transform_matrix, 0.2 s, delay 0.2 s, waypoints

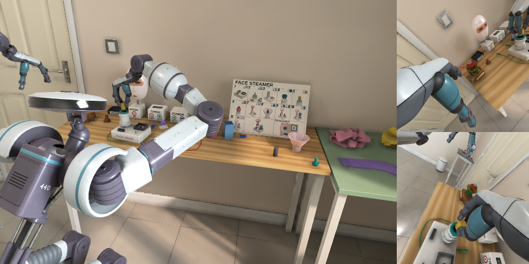R 649 169 181, 0 4 -100, 0 100 4, 17, tips 21 38 153, 34 74 155, 9 75 154. L 447 556 275, 0 0 -100, -100 0 0, 119, tips 21 14 152, 30 -130 154, 6 -130 154. Base. Camera -417 -834 722, 79 41 -44, 47 -88 3
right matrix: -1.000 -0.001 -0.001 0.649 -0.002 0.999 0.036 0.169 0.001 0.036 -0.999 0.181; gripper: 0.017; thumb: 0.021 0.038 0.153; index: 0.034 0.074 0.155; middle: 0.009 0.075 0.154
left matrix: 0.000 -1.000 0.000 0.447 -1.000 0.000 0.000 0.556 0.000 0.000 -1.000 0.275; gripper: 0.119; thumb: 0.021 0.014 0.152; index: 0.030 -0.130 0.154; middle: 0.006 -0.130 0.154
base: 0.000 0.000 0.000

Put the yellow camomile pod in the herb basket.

right matrix: -1.000 -0.001 -0.002 0.650 -0.001 0.999 0.035 0.167 0.002 0.035 -0.999 0.173; gripper: 0.002; thumb: 0.023 0.050 0.150; index: 0.033 0.067 0.153; middle: 0.008 0.071 0.153
